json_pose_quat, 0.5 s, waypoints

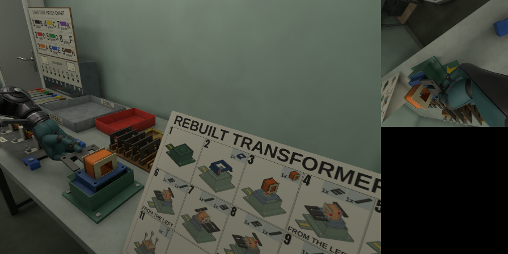R 648 -77 89, 32 -95 0, 1 1 -100, 0, tips 15 39 122, 24 55 121, 6 55 122, -8 29 64, -17 31 57. Base. Camera 416 -563 402, 79 45 -42, 53 -84 8
{"arm": {"position": [0.648, -0.077, 0.089], "rotation": [0.120, -0.110, 0.699, -0.696], "gripper": 0.000, "thumb": [0.015, 0.039, 0.122], "index": [0.024, 0.055, 0.121], "middle": [0.006, 0.055, 0.122], "ring": [-0.008, 0.029, 0.064], "little": [-0.017, 0.031, 0.057]}, "base": [0.000, 0.000, 0.000]}

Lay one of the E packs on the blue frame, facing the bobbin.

{"arm": {"position": [0.648, -0.096, 0.083], "rotation": [0.119, -0.109, 0.707, -0.689], "thumb": [0.016, 0.054, 0.115], "index": [0.022, 0.048, 0.118], "middle": [0.006, 0.047, 0.120], "ring": [-0.008, 0.028, 0.063], "little": [-0.016, 0.031, 0.057]}, "base": [0.000, -0.001, 0.000]}
